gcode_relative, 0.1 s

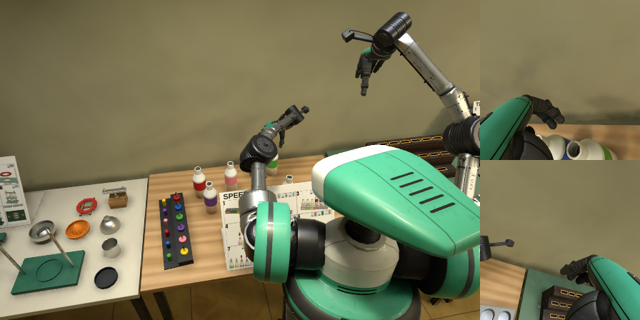R 497 -58 606, 0 0 -100, 100 -9 0, 96, tips 15 -12 123, 21 106 124, 4 106 125, -13 107 122, -28 104 102. L 706 190 200, 0 0 -100, -66 -75 0, 66, tips 15 -6 125, 23 -87 126, 6 -87 126, -10 -40 66, -21 -39 59. Base. Camera -404 235 1049, 75 7 -66, 10 -100 0

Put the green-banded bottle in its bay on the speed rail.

T2 G91 G1 X0.0 Y0.0 Z0.0 A0.0 B0.0 C0.0 S66.3
